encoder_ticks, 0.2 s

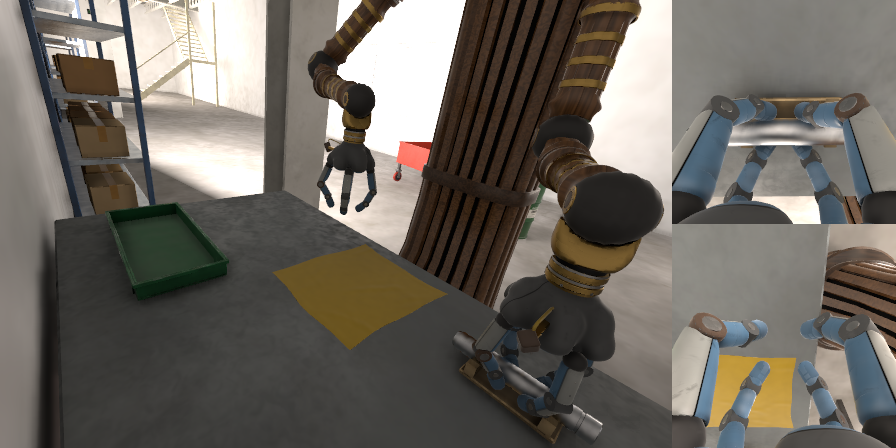R joints 69 46 -134 117 31 -83 -64, 371 -136 902, 0 0 -100, -70 71 0, 61, tips 0 -40 179, 40 0 179, 0 40 179, -40 0 179. L joints -8 -1 31 91 0 -90 112, 492 425 833, 0 0 -100, 71 -70 0, 41, tips 0 31 177, 28 2 177, -3 -30 177, -29 -3 177. Torso joints 628. Base. Camera 939 468 1199, -61 -68 -40, -77 63 11
2837,2566,521,3381,2399,1102,1320,61,0,-40,179,40,0,179,0,40,179,-40,0,179,1962,2040,2403,3079,2051,1024,3319,41,0,31,177,28,2,177,-3,-30,177,-29,-3,177,628,0,0,2048

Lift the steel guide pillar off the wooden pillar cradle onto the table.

2838,2567,519,3382,2398,1103,1321,61,0,-41,179,40,0,179,0,40,179,-40,0,179,1962,2036,2401,3122,2053,986,3321,24,0,19,172,11,-2,168,0,-13,169,-11,1,168,629,0,0,2048
